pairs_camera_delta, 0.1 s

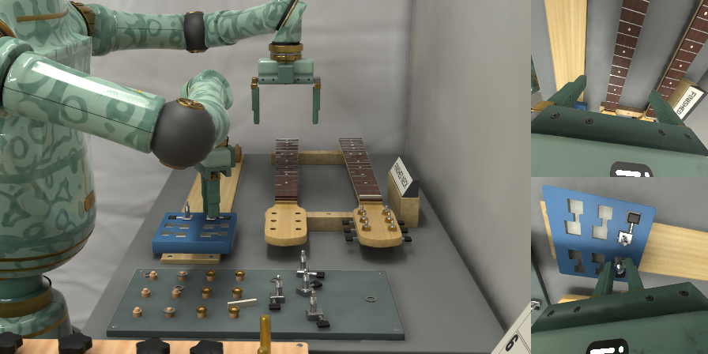R -99 57 1292, 1 96 29, -35 -26 90, 22. L 42 -123 1462, 1 96 28, 100 0 -3, 110. Base. Camera 469, -1 -96 -29

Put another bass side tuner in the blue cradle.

R: position x=+0 y=-4 z=-2 | L: position x=+0 y=+0 z=+0 | base forward=+0 left=+0 turn_left=+0.0
